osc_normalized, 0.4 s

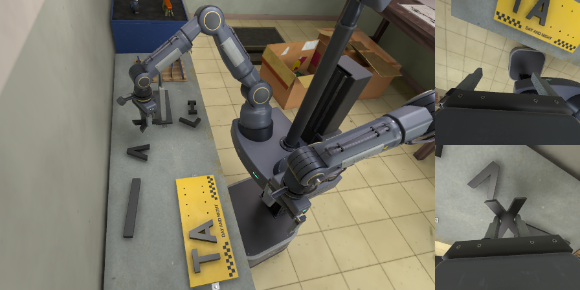R 503 -327 118, 0 0 -100, 26 -96 0, 34. L 296 287 240, 0 0 -100, 0 -100 0, 110. Base. Camera 680 485 919, -37 -54 -75, -88 46 11

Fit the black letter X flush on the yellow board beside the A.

[-0.061, 0.597, -0.026, 0.004, -0.002, -0.197, 0.62, 0.000, 0.002, -0.001, 0.000, 0.000, 0.000, -1.00, 0.000, 0.000, 0.000]
